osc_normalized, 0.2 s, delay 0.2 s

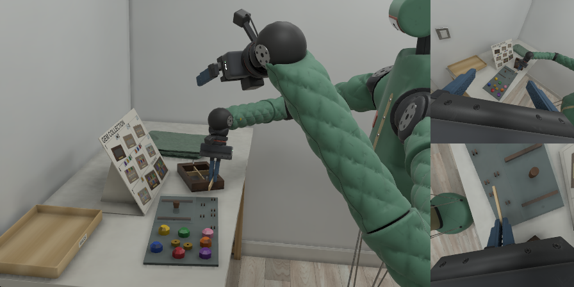R 664 -143 95, 6 31 -95, 100 -5 4, 4. L 572 468 568, 50 -76 -41, -83 -56 2, 110. Base. Camera 477 1512 758, 10 -95 -30, -99 -12 3

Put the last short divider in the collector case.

[0.040, -0.143, 0.019, -0.012, -0.053, -0.200, 1.00, 0.000, 0.000, 0.000, 0.000, 0.000, 0.000, -1.00, 0.000, 0.000, 0.000]
